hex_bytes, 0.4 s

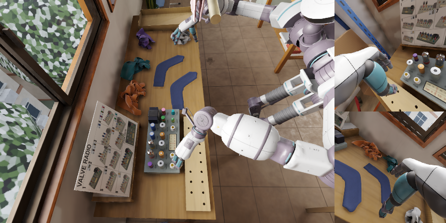R 66 815 1033, 0 100 0, -100 0 -4, 119, tips 21 -14 152, 30 130 154, 6 130 155. L 15 856 258, -4 100 -1, 58 3 81, 58, tips 21 -19 153, 34 -97 155, 9 -98 154. Base. Camera 1867, -6 86 51, 100 7 0

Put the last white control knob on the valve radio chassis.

8008008008008008000008008008008008008008008008007128EF7AE8008008007D5800800800800800800800800800800800800
